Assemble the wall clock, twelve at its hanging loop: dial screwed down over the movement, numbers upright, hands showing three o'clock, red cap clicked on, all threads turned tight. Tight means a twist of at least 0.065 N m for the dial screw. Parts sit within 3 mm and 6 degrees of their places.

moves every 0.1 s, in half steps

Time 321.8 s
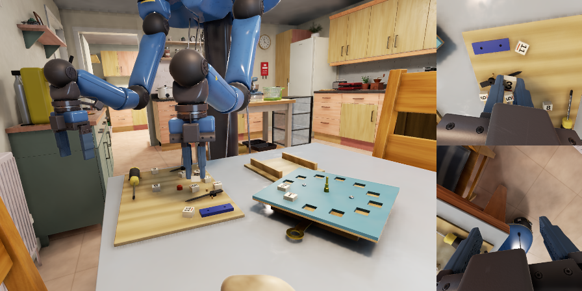C514 R400544414500600500410500543094e424505488 L493548375500600499400500504019e521509448

L595500513500536498500
L595500513500536500500
L595500513500538498500
L595500513498538498500
L595500513498538498500
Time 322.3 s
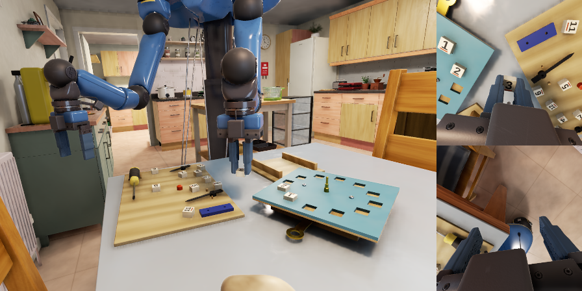C514 R400544414500600500410500543094e424505488 L519548378500600498408501538019e531514455

L595500513500538498500
L592502511500538498500
L586508511502536498500
L565512509502528498500
L542516508504520499500
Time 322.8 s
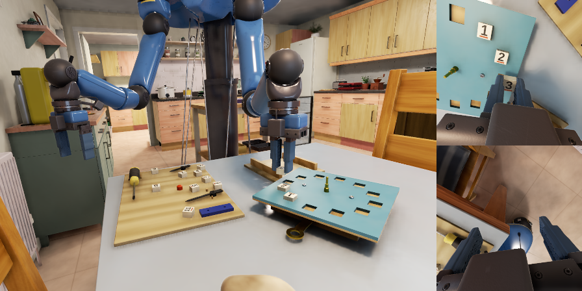C514 R400544414500600500410500543094e424505488 L542550381500600498425501566019e539515459

L521510504
hold
L498500500
L498500500
hold
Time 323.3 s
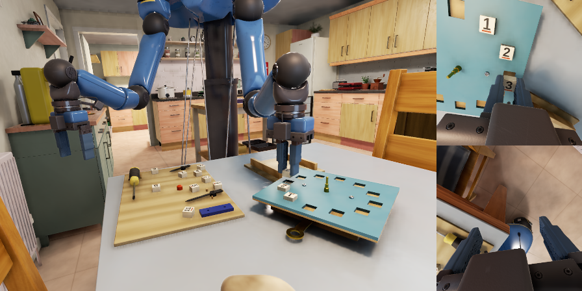C514 R400544414500600500410500543094e424505488 L545551382500600500428500569019e539515459

hold
L500510500500502500500
L500520500
L500522500
L500520500
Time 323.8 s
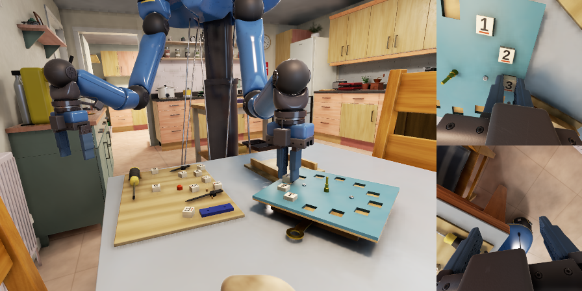C514 R400544414500600500410500543094e424505488 L545555382500600500428500570019e539515459

L500520502
L500520502
hold
L500516500500500500500
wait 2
L500508500
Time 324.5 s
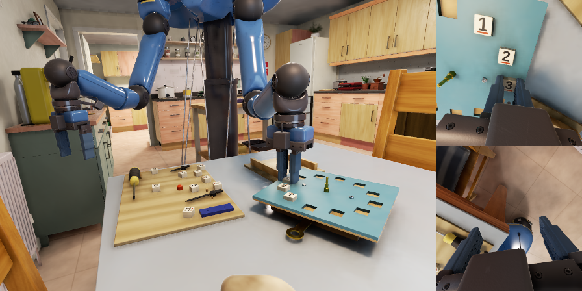C514 R400544415500600500410500543094e424505488 L545557382500600499428501570019e539515460

L500502500500500500511
L500500500
hold
hold
L500494502
